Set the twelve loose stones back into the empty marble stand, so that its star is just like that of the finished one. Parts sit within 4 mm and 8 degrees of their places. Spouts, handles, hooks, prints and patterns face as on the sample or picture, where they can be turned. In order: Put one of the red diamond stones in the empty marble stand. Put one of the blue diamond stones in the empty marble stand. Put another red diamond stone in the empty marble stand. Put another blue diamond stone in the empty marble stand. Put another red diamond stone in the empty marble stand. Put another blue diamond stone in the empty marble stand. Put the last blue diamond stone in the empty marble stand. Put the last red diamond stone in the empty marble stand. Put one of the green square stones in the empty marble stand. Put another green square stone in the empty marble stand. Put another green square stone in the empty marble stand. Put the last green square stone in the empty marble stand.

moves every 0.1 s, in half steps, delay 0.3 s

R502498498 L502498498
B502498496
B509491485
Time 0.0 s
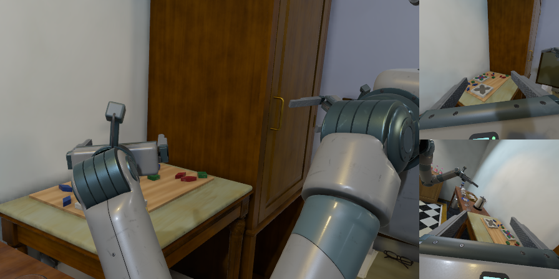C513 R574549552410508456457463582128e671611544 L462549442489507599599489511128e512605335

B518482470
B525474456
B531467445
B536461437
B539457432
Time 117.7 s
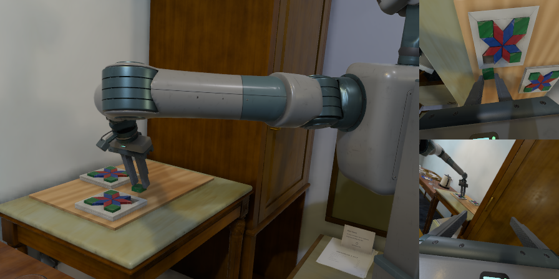C513 R650549612400508504501463593128e732611560 L452609538519592535412500547031e465523437

hold
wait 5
L504496500
hold
hold
hold
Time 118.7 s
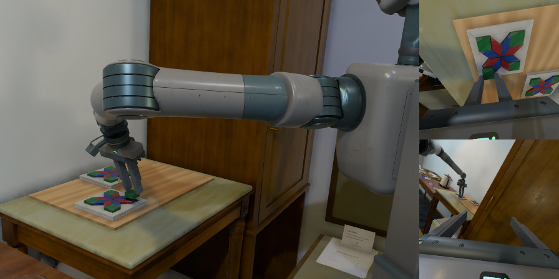C513 R650549613400508504501463593128e732611560 L450611535519592534413500550031e465522436

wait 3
L502500498500500498500
L502504496
L500510496
L496516496
L496518498
L498516498500500500510
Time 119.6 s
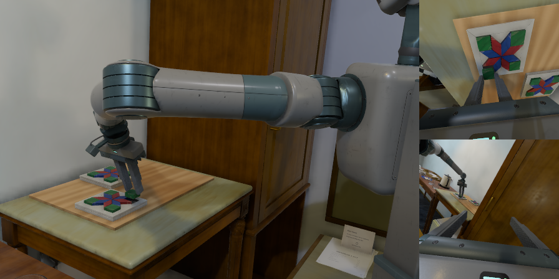C513 R650549613400508504501463593128e732611560 L450611535520592534413500550031e465522436

L500510498500500500507
L502504498
hold
hold
hold
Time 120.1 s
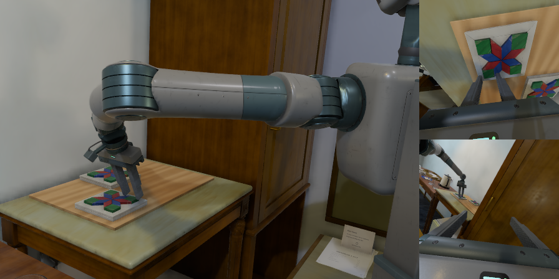C513 R650549613400508504501463593128e732611560 L449615534520592534413501550038e465523437

L502484498
L502470498
L506442494
L513420485500500500540
L528402466500500500540
L545398442500500500540
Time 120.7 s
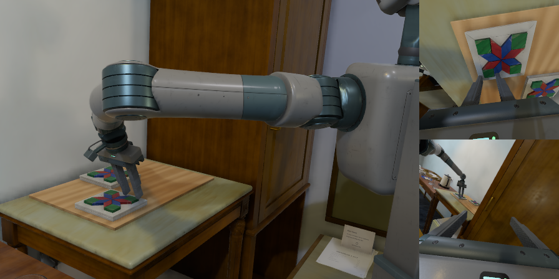C513 R650549613400508504501463593128e732611560 L449612534520592534414500550038e465522436

L561406419500500500540e555466413
L573422406500500500540e568466402
L576444404500500500513
L571460412
L556476431
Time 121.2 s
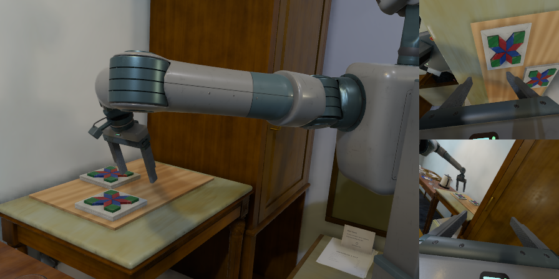C513 R650549613400508504501463593128e732611560 L457594524519592534413500550125e475515421

L539486452
L522492473
L511496487
hold
hold
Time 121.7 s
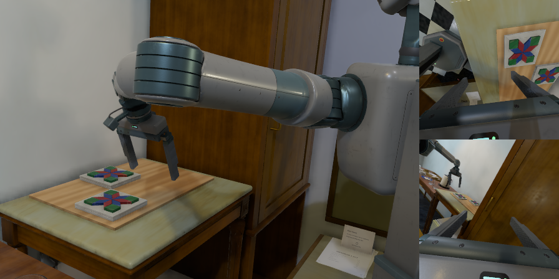C513 R650549613400507504501463593128e732611560 L468587510519592534413499550128e486510408

hold
hold
hold
L500498498
hold
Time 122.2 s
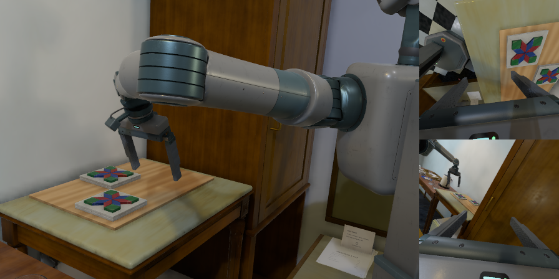C513 R650549613400508504501463593128e732611560 L469587509520592534413500550128e486510408

hold
hold
L502498498
hold
hold
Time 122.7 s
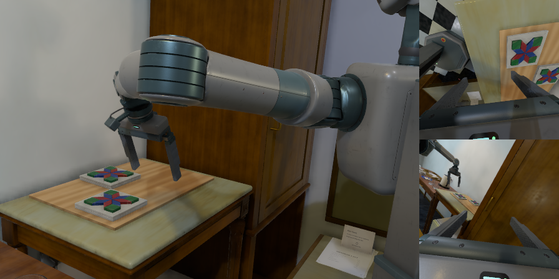C513 R650549613400508504501463593128e732611560 L469587509520592534413500550128e486510408

done
